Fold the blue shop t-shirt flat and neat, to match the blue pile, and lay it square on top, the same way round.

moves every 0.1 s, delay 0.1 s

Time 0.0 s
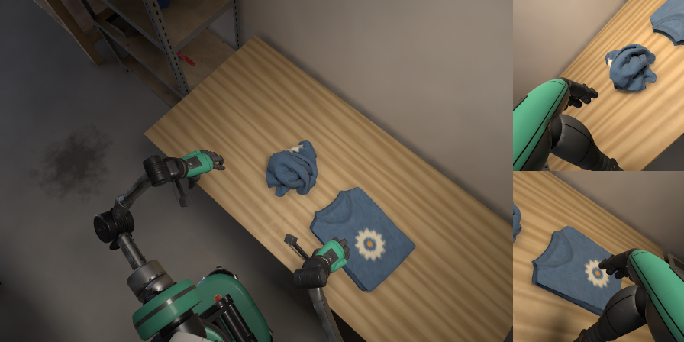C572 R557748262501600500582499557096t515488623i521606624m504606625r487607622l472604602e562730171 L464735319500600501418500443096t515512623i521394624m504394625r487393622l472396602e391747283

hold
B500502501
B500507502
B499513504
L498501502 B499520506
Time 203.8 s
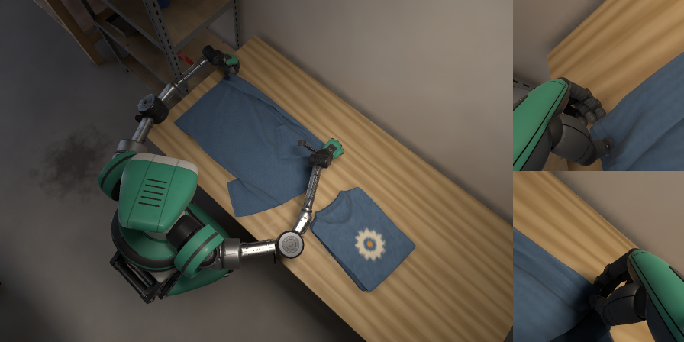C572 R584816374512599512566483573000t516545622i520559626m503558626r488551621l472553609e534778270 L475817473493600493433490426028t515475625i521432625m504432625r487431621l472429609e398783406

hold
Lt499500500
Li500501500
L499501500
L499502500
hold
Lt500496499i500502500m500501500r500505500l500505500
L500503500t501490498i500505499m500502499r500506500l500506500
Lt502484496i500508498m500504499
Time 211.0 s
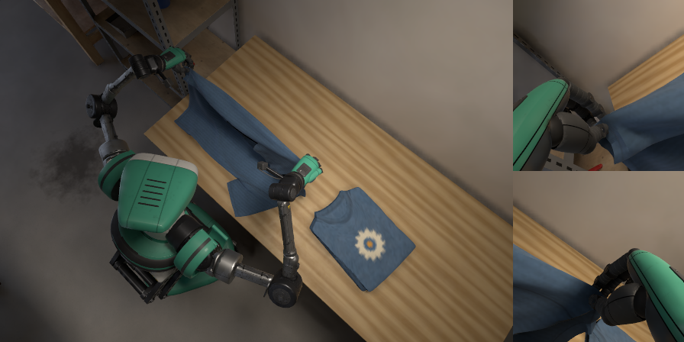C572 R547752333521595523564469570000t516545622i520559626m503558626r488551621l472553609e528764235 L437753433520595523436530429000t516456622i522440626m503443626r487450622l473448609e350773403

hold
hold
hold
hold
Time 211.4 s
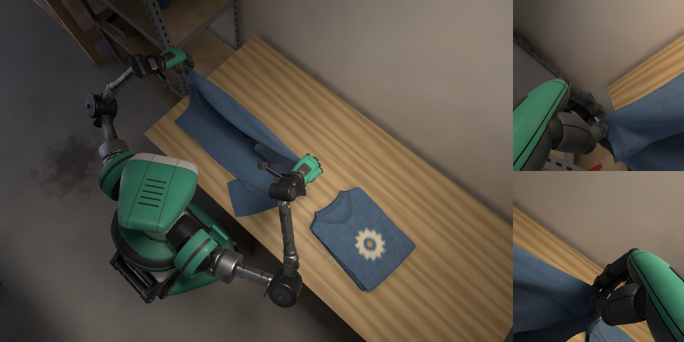C572 R547752333521595523564469570000t516545622i520559626m503558626r488551621l472553609e528764235 L438753433520595522436530429000t516456622i522440626m503443626r487450622l473448609e350773403

hold
hold
hold
hold
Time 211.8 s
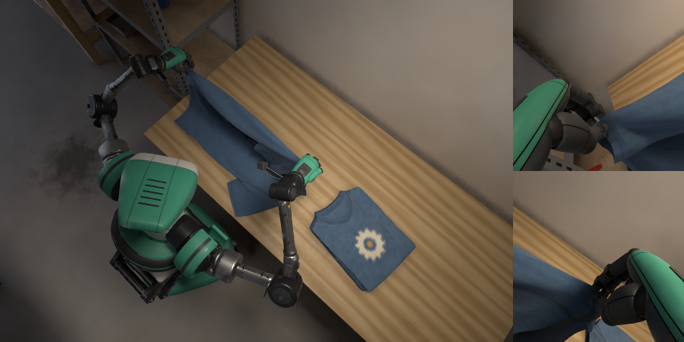C572 R547752333521595523564469570000t516545622i520559626m503558626r488551621l472553609e528764235 L438753433520595522436530429000t516456622i522440626m503443626r487450622l473448609e350773403

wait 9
R502502502 L502502502
R505505505 L504504505
R509509509499500501500 L507508509
R511512512 L509511512499500501500
R513515514499500501500 L512515514
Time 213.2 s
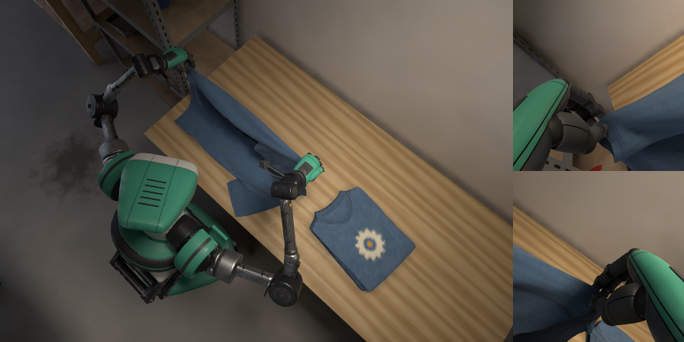C572 R549754335521595522564470570000t516545622i520559626m503558626r488551621l472553609e528764237 L439754435520595523436530429000t516456622i522440626m503443626r487450622l473448609e350773403

R515518515 L514517516499500501500
R516518516499500501500 L514517517499500501500
R516519516 L513518516498500501500
R515519516499500501500e503501508 L513518516498500501500
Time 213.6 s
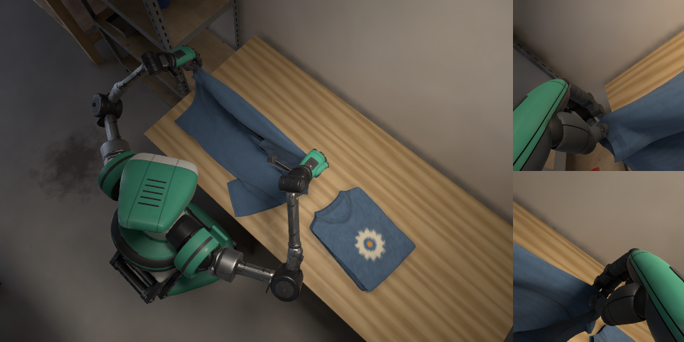C572 R555761341519596521565472571000t516545622i520559626m503558626r488551621l472553609e530765240 L445761441518596520435527429000t516456622i522440626m503443626r487450622l473448609e354775404

R514520516 L513518516499500501500
R515518515499500501500 L513519516499500501500
R515520515 L513519516499500501500
R514520515 L513519515499500501500
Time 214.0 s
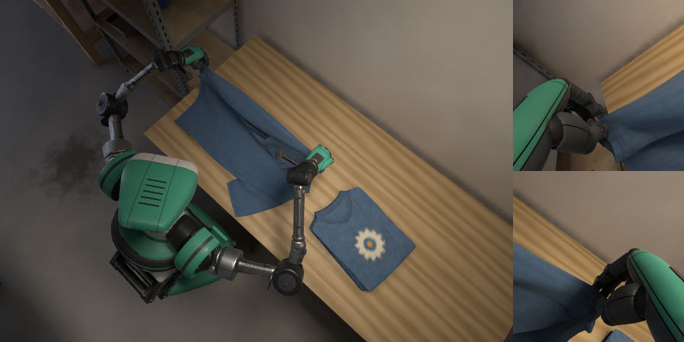C572 R562769348517597519565474572000t516545622i520559626m503558626r488551621l472553609e531766244 L450769448516597518435524428000t516456622i522440626m503443626r487450622l473448609e358778406

R513521515499500501500 L513519515499500501500e508503502
R514520514 L513520515499500501500
R514520514499500501500 L513519515499500501500
R513521514 L513521514499500501500
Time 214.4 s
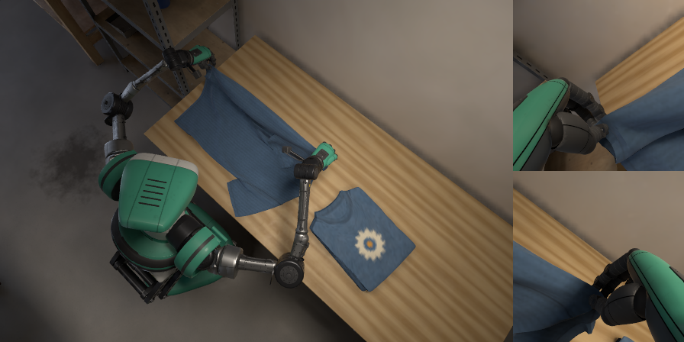C572 R567778354516597517565476572000t516545622i520559626m503558626r488551621l472553609e532768249 L455777455515598516434521428000t516456622i522440626m503443626r487450622l473448609e362779407

R513521514499500501500 L512521514499500501500
R513521514e502502513 L512521514499500501500
R512522514499500501500 L512522515
R512522514499501501500 L513523515499500501500
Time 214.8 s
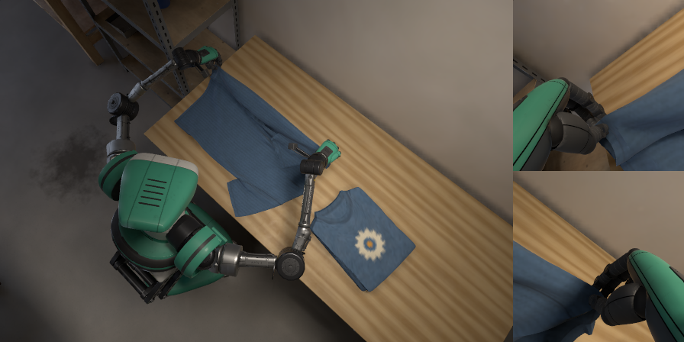C572 R573787360514598516565479573000t516544622i520559626m503558626r488551621l472553609e533770255 L461786460513598513434519428000t516456623i522440626m503443626r487450622l473448609e368782408

R512522514 L512522514
R512523513499500501500 L512522513499500501500
R512524512 L512523513499499501500
R512523512499500501500 L512523513499499502500
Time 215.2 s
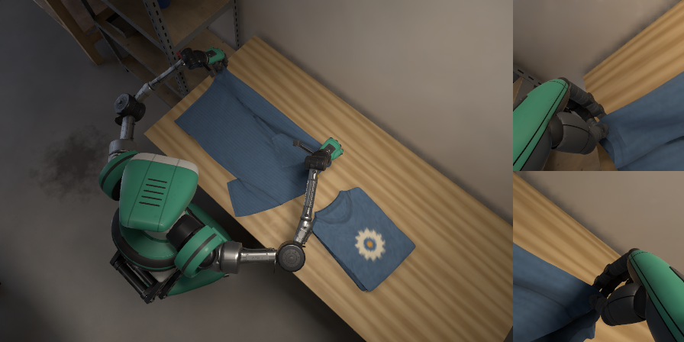C572 R578796366513598514566481573000t516544622i520559626m503558626r488551621l472553609e534772261 L466795466511599512433516427000t516456623i522440626m503443626r487450622l473448609e373785408

R511523512499500501500 L511523513
R510524512498500502500 L511523513498500502500e517501499
R510524511497500503500 L511524513496500504500e521499498
R509522510496500503500 L510520511496500504500
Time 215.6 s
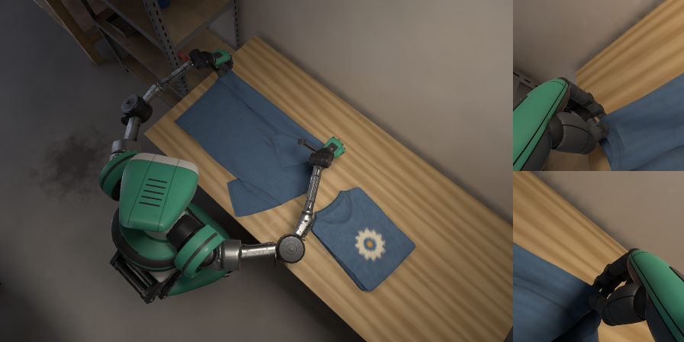C572 R583806371510599512566484573000t516544622i520559626m503558626r488551621l472553609e534775267 L471805472509599509433512427000t516456623i522440626m503443626r487450622l473448609e380787408

R508520509497500503500 L508520509497500504500
R506514507498500502500 L506514507498500502500
R504509504498501501500 L504509505499500501500
R502504502 L502504502499500501500
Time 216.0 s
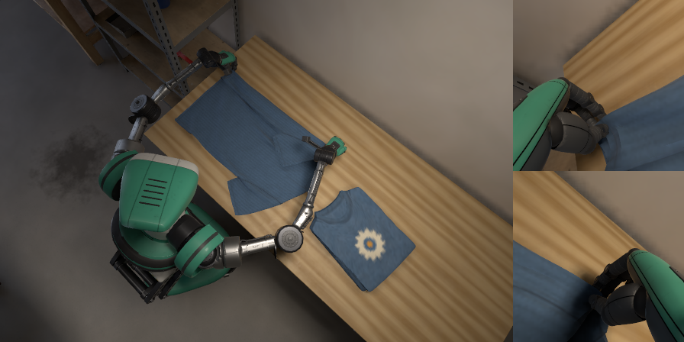C572 R586815375506600507567491574000t516544622i520559626m503558626r488551621l472553609e533777275 L475814476503600503432505426000t516456623i522440626m503443626r487450622l473448609e389786407

hold
hold
R500500499
hold
hold
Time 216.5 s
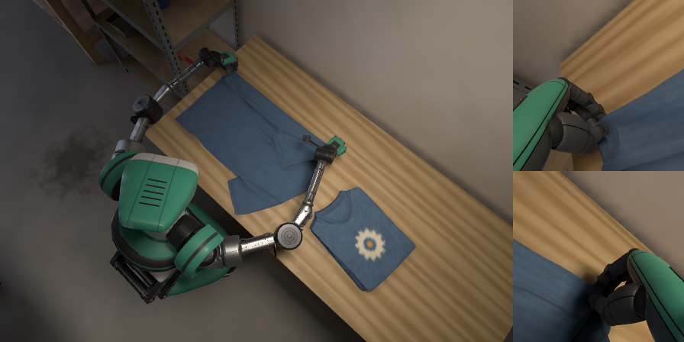C572 R586816375506600506567492573000t516544622i520559626m503558626r488551621l472553609e532778277 L475815476502600502432503426000t516456623i522440626m503443626r487450622l473448609e391786407

hold
Rt505536477 Lt505463476
R500499500t504528485i500478491m501489495r500502500l500502500 L500499501t503471484i498523491m502511495r500498500l500498500
Rt501508497i501490497m501496498r500506500l500505500 Lt500491496i499511496m501504498r500494500l500494500
Rt499492501i501499499m501501499r500508500l501507500 Lt499508501i499502499m501499499r500491500l500493500
R500499500t498490502i499500500m500502500l500507500 L500499500t498509502i499500499m500498499l500494500
Rt498490502i499501500m500502500 Lt498509501l500496500
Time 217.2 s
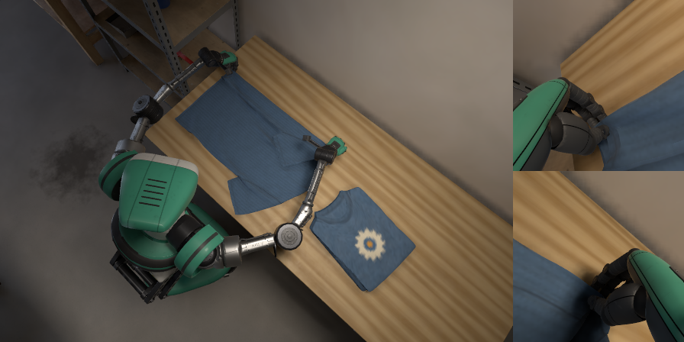C572 R586816375506600506567492573001t517542623i522558626m504558625r488556621l472557609e532778277 L475815476502600502432503426003t516459623i521441626m504442626r487444622l473443609e391786407

Rt498491501i500503500m500503500r500503500l500504500 Lt499507501i500498500m500498500r500498500l500496500
Rt499496500i500503500r500503500l500503500 Lt500504500i500497500m500498500r500497500l500496500
R500499500t500499500m500502500 L500499500t500501500m500498500
Ri500501500 Li500499500
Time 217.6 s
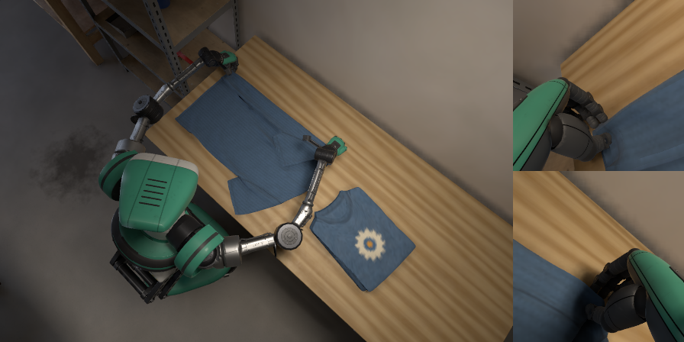C572 R587816375506600506567492573014t515531624i521561625m504561625r488561621l472563609e532778277 L475815476502600503432503426014t515469625i521440625m504440625r487440622l473437609e391786407

Rt500498500i500503500m500503500r500503500l500503500 Lt500501500i500498500m500497500r500497500l500497500
R499499500t500498500 L500499499t500502500i500498500
R499498500i500502500
L500499500
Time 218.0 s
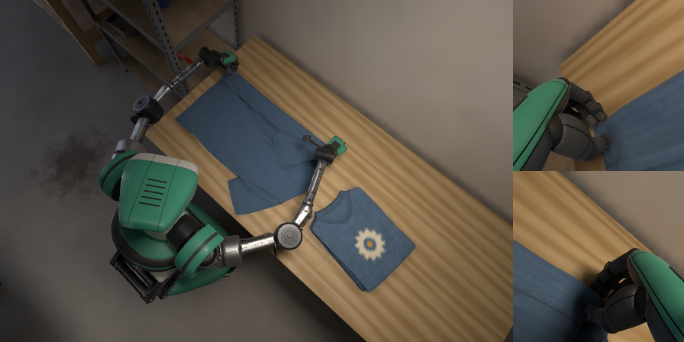C572 R586816375506600506567492573018t515530624i521564626m504563625r488564621l472566609e532778277 L475814476502600503432503426018t515469624i521437625m504437625r487436622l473434609e392786407

R500499500t500498500i500502500m500502500r500502500l500502500 Lt500502500i500498500m500498500r500498500l500498500
Rt500497500r500503500 L500499500t500502500i500497500m500497500r500497500
R500499500i500502500m500502500l500502500 Lr500498500l500498500
R500499500 Lm500499500
